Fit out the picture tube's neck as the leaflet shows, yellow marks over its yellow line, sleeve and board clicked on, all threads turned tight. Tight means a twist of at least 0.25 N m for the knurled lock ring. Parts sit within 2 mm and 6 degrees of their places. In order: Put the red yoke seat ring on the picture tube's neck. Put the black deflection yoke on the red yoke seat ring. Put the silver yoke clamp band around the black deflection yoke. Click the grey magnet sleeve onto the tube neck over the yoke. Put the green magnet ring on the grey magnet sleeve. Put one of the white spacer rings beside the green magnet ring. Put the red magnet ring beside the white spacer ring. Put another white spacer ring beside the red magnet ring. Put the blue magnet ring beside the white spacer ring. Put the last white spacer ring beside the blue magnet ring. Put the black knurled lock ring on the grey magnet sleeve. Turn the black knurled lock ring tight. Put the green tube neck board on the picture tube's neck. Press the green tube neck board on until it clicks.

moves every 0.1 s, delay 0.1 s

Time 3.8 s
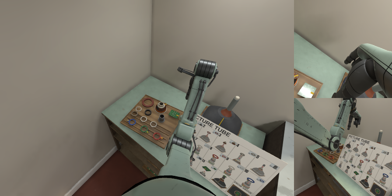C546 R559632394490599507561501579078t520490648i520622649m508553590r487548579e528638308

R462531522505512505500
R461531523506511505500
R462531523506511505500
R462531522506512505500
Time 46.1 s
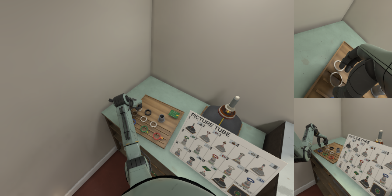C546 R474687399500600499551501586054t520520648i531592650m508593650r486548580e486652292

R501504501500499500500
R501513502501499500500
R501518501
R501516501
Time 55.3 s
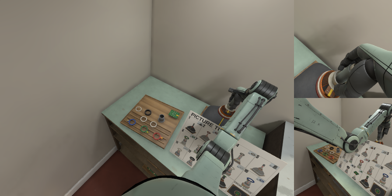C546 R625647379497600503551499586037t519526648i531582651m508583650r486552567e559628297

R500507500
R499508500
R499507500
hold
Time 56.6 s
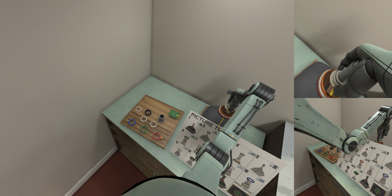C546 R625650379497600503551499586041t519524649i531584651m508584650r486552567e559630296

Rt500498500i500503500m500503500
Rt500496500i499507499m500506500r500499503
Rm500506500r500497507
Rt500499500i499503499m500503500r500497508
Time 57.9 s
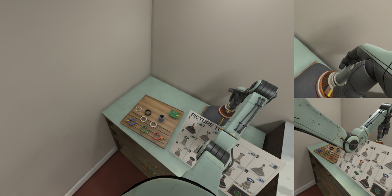C546 R625643379497600503551499586049t519522648i531590650m508590650r486548580e561626298

R484462501
R469478503
R456498505499499500500
R449513505
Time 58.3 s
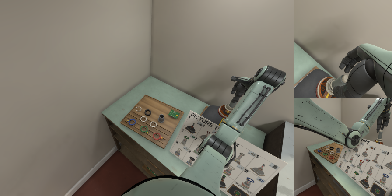C546 R616628380498600504551498586049t519522648i531591650m508590650r486548580e557626301

R447521505
R448521505499499500500
R448521505
R448521505
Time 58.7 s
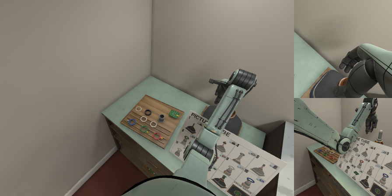C546 R594637382499600503550498586049t519522648i531591650m508590650r486548580e543638300

R448520505
R448520505499499500500
R449520504
R449519504
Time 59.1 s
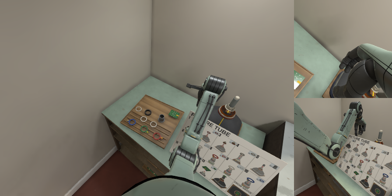C546 R571645384499600502550499587049t519522648i531591650m508590650r486548580e529646297

R449519505
R448520505499499500500
R449520505
R450521505
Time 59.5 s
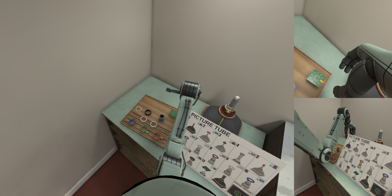C546 R548654387500600501549499587049t519522648i531591650m508590650r486548580e516652293

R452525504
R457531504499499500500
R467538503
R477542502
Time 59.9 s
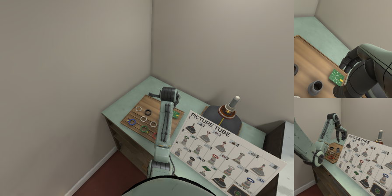C546 R529666389500600500548500587049t519522648i531591650m508590650r486548580e507656287

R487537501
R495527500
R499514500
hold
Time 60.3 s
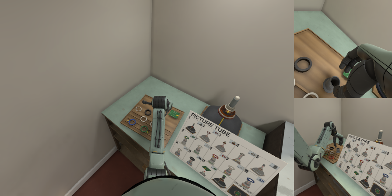C546 R524681389500600500548500588049t519522648i531591650m508590650r486548580e505658282

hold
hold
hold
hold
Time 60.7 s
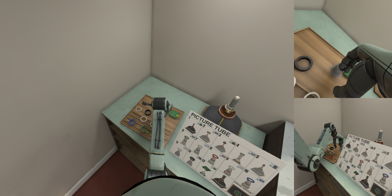C546 R524681389500600500548500588049t519522648i531591650m508590650r486548580e505658282

R504499507
R508497514500501500500
R511496520500502500500
R512496522
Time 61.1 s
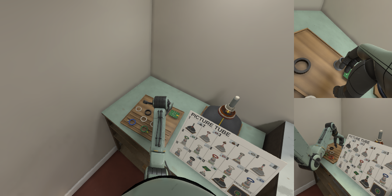C546 R526680393500600500549500587049t519522648i531591650m508590650r486548580e507656287

R510501517
R507506510501501500500
hold
hold
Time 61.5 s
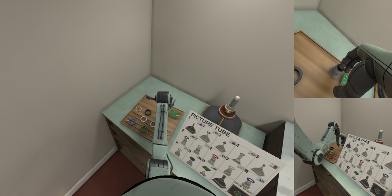C546 R530681400499600500551500586049t519522648i531591650m508590650r486548580e508654291

R499500500500500499500
hold
R500500500
R501500501
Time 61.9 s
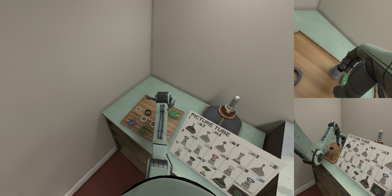C546 R530681400500600500551500586049t519522648i531591650m508590650r486548580e508654291

R504498506
R507496512
R510496519500501500500
R511496522
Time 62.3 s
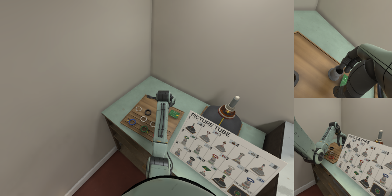C546 R532680403500600500551500586049t519522648i531591650m508590650r486548580e509651296

R508500517500501500500
R505505509
R502505503
hold
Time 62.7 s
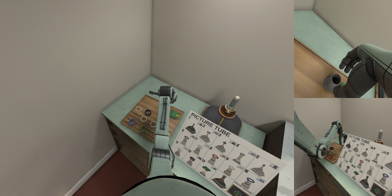C546 R535681409500600499552500586049t519522648i531591650m508590650r486548580e510648300

R500500500
hold
R500502500
R500508500
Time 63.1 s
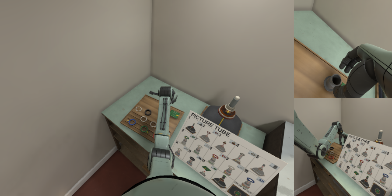C546 R535681410500600500552500586049t519522648i531591650m508590650r486548580e510648300

R499514500
R499516500
R500515500
R500514500
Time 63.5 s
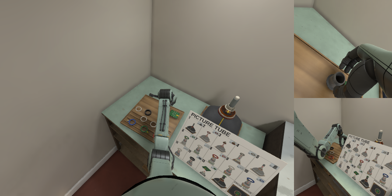C546 R535688410500600500552500586049t519522648i531591650m508590650r486548580e510649299

R500512500
R500507500
hold
hold
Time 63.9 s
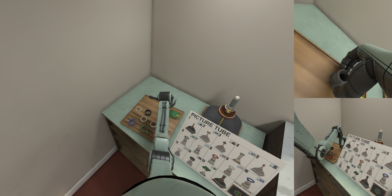C546 R535691410500600500552500585049t519522648i531591650m508590650r486548580e510650298

hold
R500500500500501501500
Rt500503500i500497500m500496500
R500500500500500500500t500505500i500496500m500495500
Ri500496500m500495500
Rt500504500i500496500m500495500
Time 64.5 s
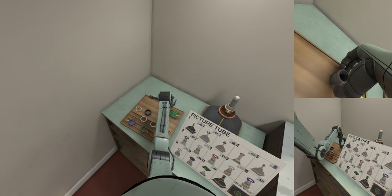C546 R535691410500600500552500585043t519525648i531588650m508586650r486548580e510649298

Rt500503500i500496500m500495500
Rt500503500i500496500m500495500
Rt500504500i500496500m500495500
Rt500504500i500496500m500495500
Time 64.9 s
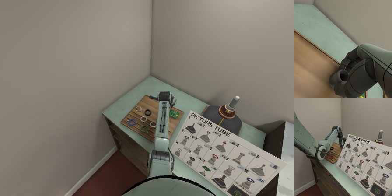C546 R535691410500600500552500585034t520528649i531583650m508581650r486548580e510649298

Rt500499500i500496500m500499500
Ri500496500
Ri500495500
Rt500507499i500499500m500496499
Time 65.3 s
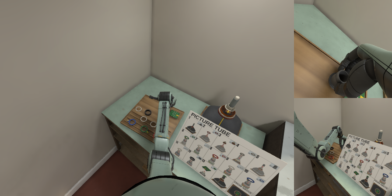C546 R535691410500600500552500585032t519527649i531579650m508579650r486548580e510649298

Rt501518496i499495498m499492497r500500497
Rt502523494i499493497m499490496r500500496
Rt502520495
Ri499491498m500490497r500500497
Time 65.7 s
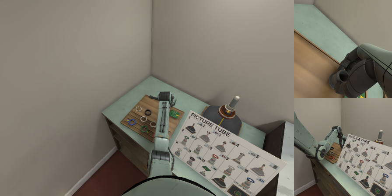C546 R535691410500600500552500585028t520531648i531579650m508578650r486548576e510649298

Rr500500497
Rr500500497
Rr500501497
R500494500r500501497
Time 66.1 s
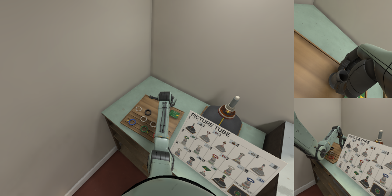C546 R535691410500600500552500585027t520531648i531578650m508577650r486549573e510650298

R501484500
R509474497r500501497
R523467492
R533464489t501520495i498490497m499490496r500501498
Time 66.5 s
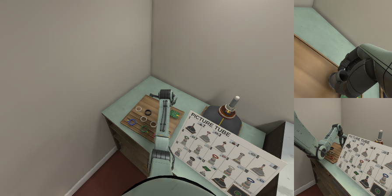C546 R538683409500600500552500585027t520531648i531578650m508577650r486550569e512649299

R537463488t501523494i498489497m499488495r500502498
R539464487500500500500t502526493i498487496m499487495
R539463487t502527492m500486494
R539463487
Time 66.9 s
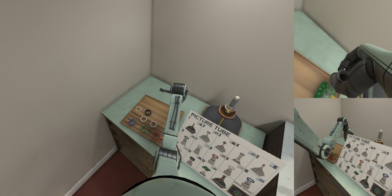C546 R554667403500600501552499585027t520532648i531578650m507577650r486552567e520646301

R540463487t502526492
R540464487500499499500
R539463487t501523493i498488496m500488495
R538464487t501521495i498489497m500489496
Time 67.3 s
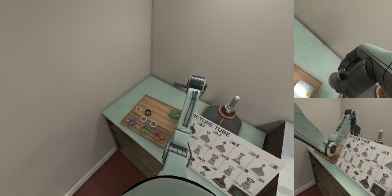C546 R571651397501600501552499586027t520532648i531578650m508577650r486552567e531640304

R539463487t501519495i498490497m500490496
R539463487t501520495
R539463487t501519495i499491497
R540464487
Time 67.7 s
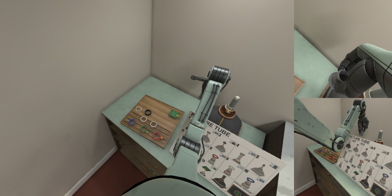C546 R588634391501600501551499586027t520531649i530578650m508577650r486552567e543631307

R541465486t501520494
R542467486
R543471485t501523493i498489497m499489495
R546479484500500499500t502526493i498488497m499487495
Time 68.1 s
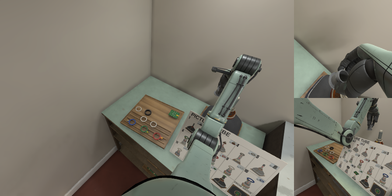C546 R606620385500600501551499586027t520531648i531578649m508577650r486552567e557620308

R548489484501499499500t502527492i498487496
R539501487
R523513492
R508515497
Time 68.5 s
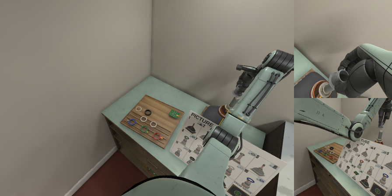C546 R624617379501600501550498586027t520531648i531578650m508577650r486552567e565615304

R501508500
Rt501520495i498490497m500490496
Rt501518495i498491497m500491496
hold
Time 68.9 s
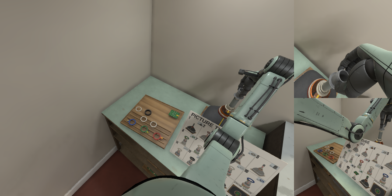C546 R626620379501600502551498586027t520531648i531578650m508577650r486552567e565617303

R500504500
R499511500499500499500
R499514500
R499511500
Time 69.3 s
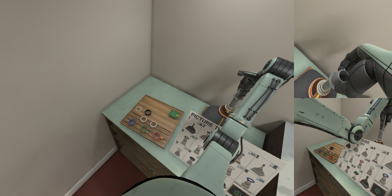C546 R626623379502600501551498586027t520531648i530578649m508577649r486552567e564619302

R500507500
hold
hold
hold
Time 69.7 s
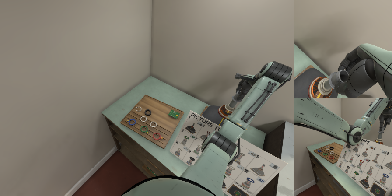C546 R626626379502600501551498586027t520531648i530578649m508577649r486552567e563620302

R500510500
R500520500
R499526500t501520495m500490497
R499526499t500519496i499491498m500491497
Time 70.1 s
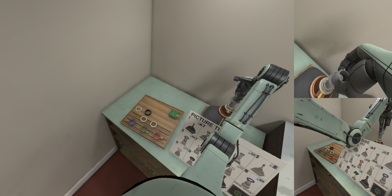C546 R626631379502600501551498586027t520531648i530578649m508577649r486552567e562623300

R500521499t500520495i499490498m500490497
R500514499t501522494i498488497m500488495
R500509500t502525492i498487496m500486494
R500508500t502522494i498488496m500488495
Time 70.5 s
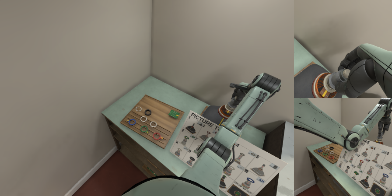C546 R625639379502600501551498586027t519532648i531579650m508578650r486552567e560626299

R500508500t501520495i498489497
R500508499t501519495i498490497m499489496
R500508499t502522494i498489497m499488496
Rt502525493i498487496m499487495
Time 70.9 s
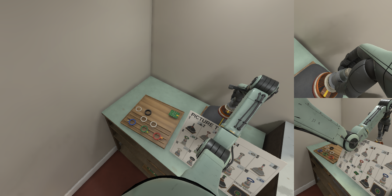C546 R626641379502600501550498586027t519532648i531578650m508578650r486552567e560627299

Rt502526492i498486496m499486494
hold
R500507499
R500505499
R500502499
R500499499
R500497499
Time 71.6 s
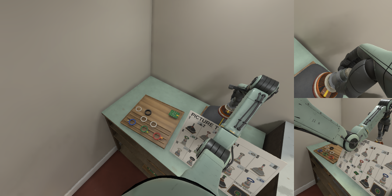C546 R625641379502600501550498586026t519532648i531578650m507577649r486552567e560627298

R500497499
R500497499
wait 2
Rt501513497i499493498m500493498
Rt500501500i500500501m500499500
Rt500499500i500501500m500501500
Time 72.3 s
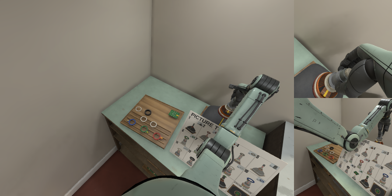C546 R625640379502600501550498586028t519531649i531579650m507578650r486552567e560627298

hold
Rt500499499i500500499m500500499
Ri500501499m500500499
Rt500495500i500504500m500505500r500500501
Rt500493501i499509500m500510500r500498505
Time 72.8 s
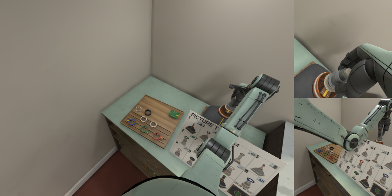C546 R625640379502600501551498586032t519529648i531582650m507580650r486552567e560627298

Rt501494501i499507500r500498506
R500500500t501497500i500504500m501504500r500499506
Rr500499506
Rr500499506
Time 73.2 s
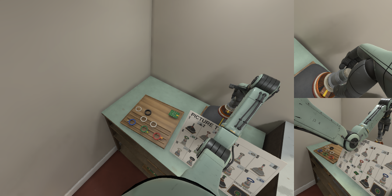C546 R625640379502600501551498586046t519523649i531589650m508589650r486550575e560627298

Rr500498505
hold
hold
R500487500t500498500i500502500m500502500
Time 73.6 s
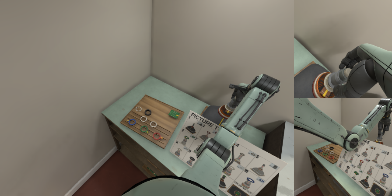C546 R625640379502600501551498586046t520523648i531589650m508589650r486548579e560627299

R499474500
R493461501m500502500
R485459503
R469475506501499499500
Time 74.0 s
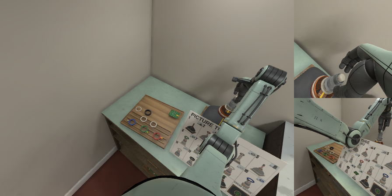C546 R622625379502600501551498586050t519522648i531591650m508591650r486548579e562621302

R453498508
R446511510500498500500
R446514510501498500500
R447516509501498500500
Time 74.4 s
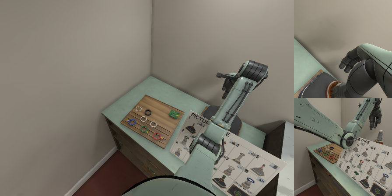C546 R601627383504600503549495587050t519522648i531591650m508591650r486548579e550630304

R447516509501498500500
R448517508501498500500
R448518507501498500500
R449521504501499500500
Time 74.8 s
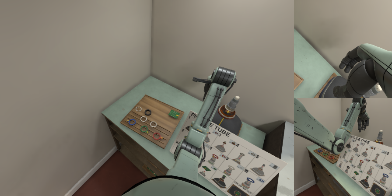C546 R578634387505600506546493588050t519522648i531591650m508591650r486548579e536640302

R450524500502499500500
R452527495502498500500
R454529491502498500500
R456532488502498500500
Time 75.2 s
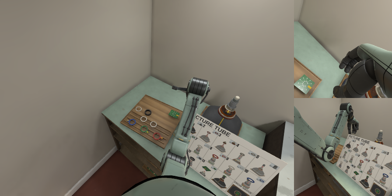C546 R557645386505599509545490589050t519522648i531591650m508591650r486548579e521650293

R458534486502497500500
R458533485501496500500
R457531486501495500500
R455529486501494500500
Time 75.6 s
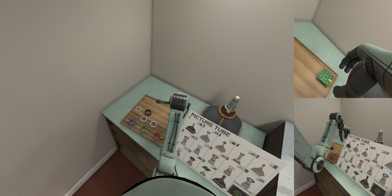C546 R538660380506599512539487591050t519522648i531591650m508591650r486548579e510660278

R454528486500493500500
R454527487500491500500
R454526488500491501500
R453526487500491501500
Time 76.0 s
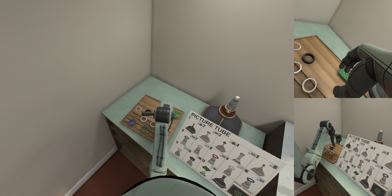C546 R517672374505599513528486595050t519522648i531591650m508591650r486548579e503664264

R453525487500490501500
R454525488500490501500
R458524489500491501500
R469522492500494501500
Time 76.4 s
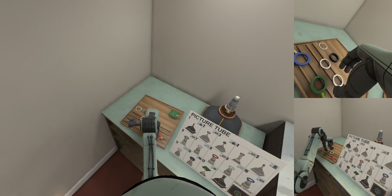C546 R497683369503599513514486598050t519522648i531591650m508591650r486548579e501666253

R482518495500496501500
R492511498
hold
hold
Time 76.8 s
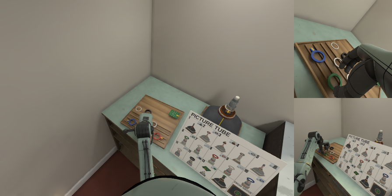C546 R492688368502599513511487598050t519522648i531591650m508591650r486548579e500666250

hold
hold
hold
R500499500
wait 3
R500508500501500500500
